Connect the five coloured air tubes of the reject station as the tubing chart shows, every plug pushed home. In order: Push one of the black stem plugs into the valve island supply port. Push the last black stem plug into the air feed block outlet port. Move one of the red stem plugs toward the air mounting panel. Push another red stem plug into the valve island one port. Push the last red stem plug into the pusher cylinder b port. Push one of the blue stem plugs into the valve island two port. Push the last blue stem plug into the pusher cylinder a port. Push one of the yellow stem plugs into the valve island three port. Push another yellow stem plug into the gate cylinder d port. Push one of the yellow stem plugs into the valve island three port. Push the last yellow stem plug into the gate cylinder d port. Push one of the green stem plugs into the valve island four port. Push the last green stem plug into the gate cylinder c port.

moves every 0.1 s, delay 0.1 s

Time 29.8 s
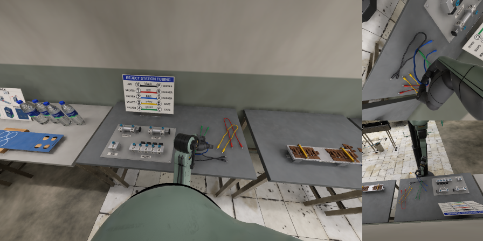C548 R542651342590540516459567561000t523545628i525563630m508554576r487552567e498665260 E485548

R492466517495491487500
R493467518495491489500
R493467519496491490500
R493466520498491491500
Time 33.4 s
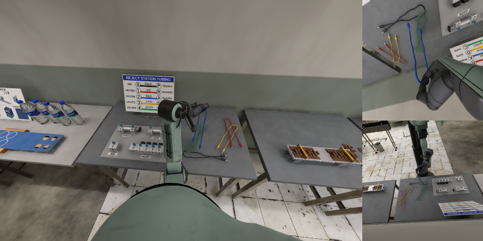C548 R534603371586502551473587542000t523545628i525563630m508554576r487552567e493651299 E485548

hold
hold
hold
hold
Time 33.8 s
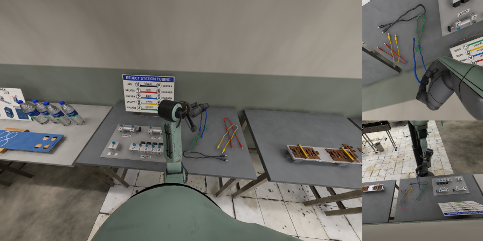C548 R534603371586502551473587542000t523545628i525563630m508554576r487552567e493651299 E485548

hold
hold
hold
hold
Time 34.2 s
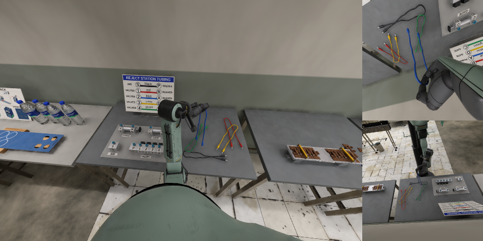C548 R534603371586502551473587542000t523545628i525563630m508554576r487552567e493651299 E485548

hold
hold
hold
hold
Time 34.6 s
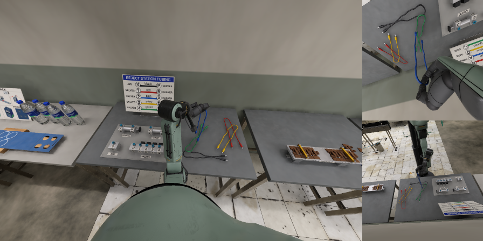C548 R534603371586502551473587542000t523545628i525563630m508554576r487552567e493651299 E485548

hold
hold
hold
hold
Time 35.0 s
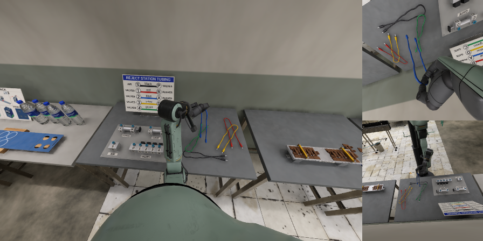C548 R534603371586502551473587542000t523545628i525563630m508554576r487552567e493651299 E485548

hold
hold
hold
hold
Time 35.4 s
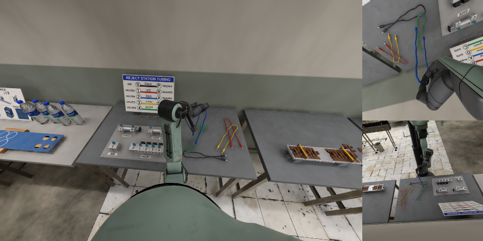C548 R534603371586502551473587542000t523545628i525563630m508554576r487552567e493651299 E485548

hold
hold
hold
hold
